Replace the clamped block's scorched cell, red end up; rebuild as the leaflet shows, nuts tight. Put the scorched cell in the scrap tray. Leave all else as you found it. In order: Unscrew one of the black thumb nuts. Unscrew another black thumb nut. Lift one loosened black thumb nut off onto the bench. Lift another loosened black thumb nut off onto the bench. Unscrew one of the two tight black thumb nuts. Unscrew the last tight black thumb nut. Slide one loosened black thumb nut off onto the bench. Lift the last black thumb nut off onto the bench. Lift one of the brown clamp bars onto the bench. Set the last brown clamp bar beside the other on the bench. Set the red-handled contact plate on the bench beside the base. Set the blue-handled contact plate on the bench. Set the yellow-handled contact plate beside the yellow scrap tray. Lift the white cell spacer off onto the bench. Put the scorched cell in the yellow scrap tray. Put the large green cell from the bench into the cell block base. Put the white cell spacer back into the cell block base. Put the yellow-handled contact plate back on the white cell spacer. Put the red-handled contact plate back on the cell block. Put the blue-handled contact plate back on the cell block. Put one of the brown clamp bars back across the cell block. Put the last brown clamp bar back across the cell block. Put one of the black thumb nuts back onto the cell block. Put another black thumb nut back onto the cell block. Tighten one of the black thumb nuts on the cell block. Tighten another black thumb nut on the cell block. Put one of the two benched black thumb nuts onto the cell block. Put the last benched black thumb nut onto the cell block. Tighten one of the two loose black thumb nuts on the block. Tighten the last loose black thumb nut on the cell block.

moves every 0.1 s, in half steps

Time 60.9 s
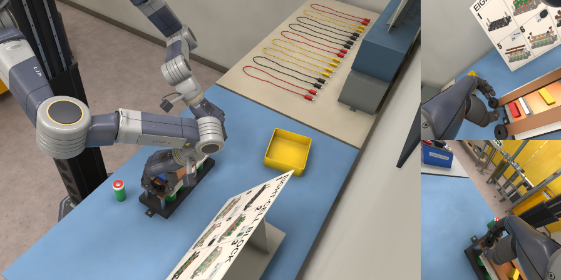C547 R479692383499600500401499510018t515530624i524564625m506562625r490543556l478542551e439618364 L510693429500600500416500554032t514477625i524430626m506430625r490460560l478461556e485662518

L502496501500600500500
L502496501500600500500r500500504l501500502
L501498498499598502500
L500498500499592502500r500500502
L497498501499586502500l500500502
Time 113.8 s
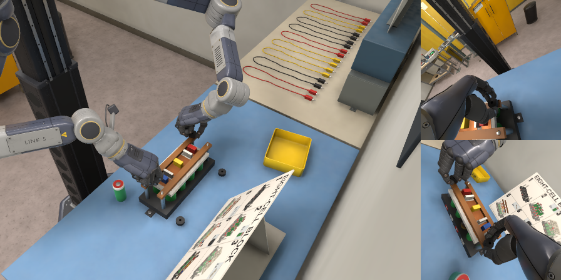C547 R468693391499600500600501503017t517530624i524561626m506562625r490541561l479540555e374636353 L498693437500600500597500477017t514469624i525437625m505437625r490460561l479460556e517622497

R503492497501428498500t499515496r500501497l500500498 L497496503497428501500
R504492500501436498500 L496498500498436499500r500499497l500500498
R504492500501442498500t498515495r500501497l500501498 L496496500500442500500e492510555
R504494500499448497500 L496496500499448502500r500499498l500499498
R503494499499452497500e518484496 L496498500497452501500
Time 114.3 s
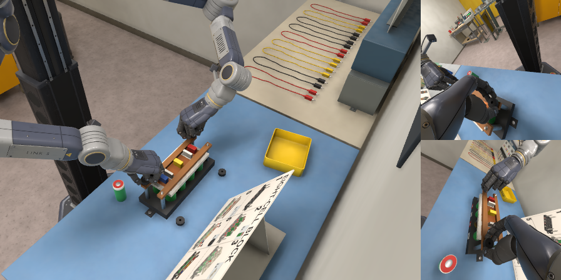C547 R468693391499600499583502556017t517529624i524561626m506562625r490542557l478541552e387606342 L498693437500600500594500533017t514469625i525437625m505437625r490459558l478460553e515626514

R502494501501452498500t497515495m501496498r500501499l500501499e491550507 L496496500498452499500
R500496500501438498500e493574512 L496496500500438500500i498508498r500499498l500499499
R498496499501420498500 L494498500500422500500e479502567
R499496502503412499500 L496498500500414500500
R502498501502410501500 L498496499500414500500i498507498m501505498r500498499
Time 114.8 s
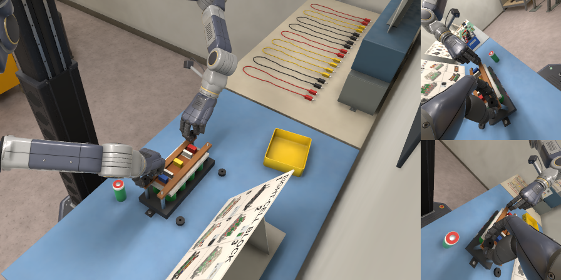C547 R467693391500600499538501593017t515530624i524561626m507563625r490542556l478542551e391619344 L498693437500600500559500581017t514469625i524438625m505437625r490458556l478458551e510627531

R502496501500414500500e584506510 L498496499498416499500e469516548
R502496501500416500500 L498496499498418499500e462536539
R502496501500418500500 L500496500500418500500e452558525
R502496501500416500500 L500496500500418500500
R501498503500412500500e588486528 L499498502499414497500
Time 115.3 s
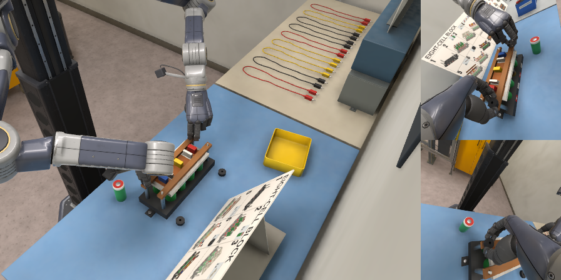C547 R467693391500600500452501588017t515530624i524561626m507563625r490542556l478542551e412619348 L498693437499600500477500597017t514469625i524437626m506437625r490457555l478458551e498639541

R501498503500404500500e594476535 L499498504499404497500
R499496502500396500500e593468541 L497500503501394498500
R499498502499390502500 L499500502501390498500
R499498502499396502500t500514496m499493498r500501499e567478542 L500500500500398500500
R499498504500436500500 L499500502503436499500
